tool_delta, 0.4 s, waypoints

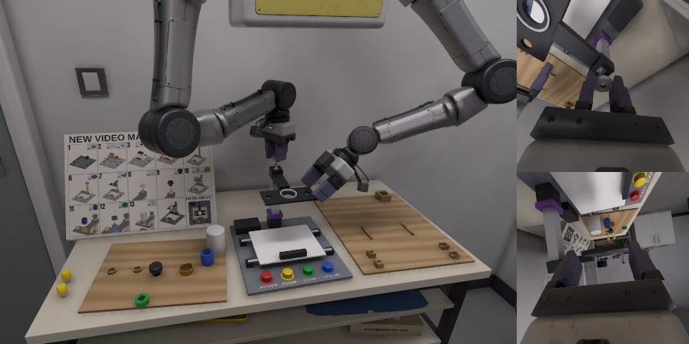R 152 380 754, -69 70 -16, 22 0 -97, 76. L 55 326 855, 0 100 0, -69 0 73, 26. Base. Camera 584, 0 41 91, 100 -1 0

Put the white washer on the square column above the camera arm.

R500499515500500500500 L500500500500500500496 B500500500
